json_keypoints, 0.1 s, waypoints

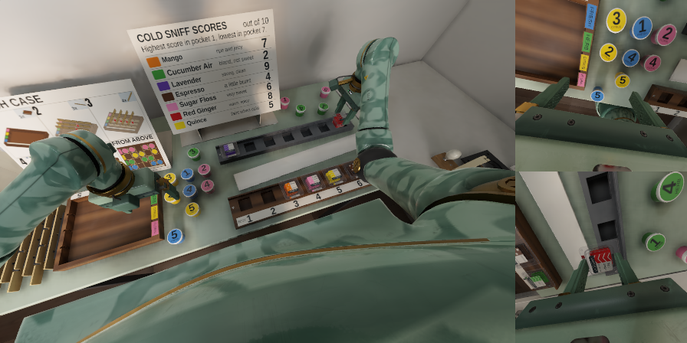R 490 -463 107, 1 -2 -100, 100 0 1, 48. L 342 201 142, 0 0 -100, 0 -100 0, 110. Base. Camera 128 -19 573, 44 -14 -89, -30 -95 0
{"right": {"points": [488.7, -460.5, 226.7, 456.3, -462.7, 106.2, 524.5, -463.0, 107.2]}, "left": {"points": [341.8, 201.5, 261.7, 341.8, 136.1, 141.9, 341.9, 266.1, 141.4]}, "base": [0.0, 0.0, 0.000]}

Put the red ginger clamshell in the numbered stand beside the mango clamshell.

{"right": {"points": [452.2, -393.0, 225.3, 422.9, -393.4, 105.2, 482.5, -392.5, 105.5]}, "left": {"points": [341.6, 199.9, 262.0, 341.5, 134.9, 142.0, 341.5, 264.9, 142.1]}, "base": [0.3, 0.5, 0.000]}
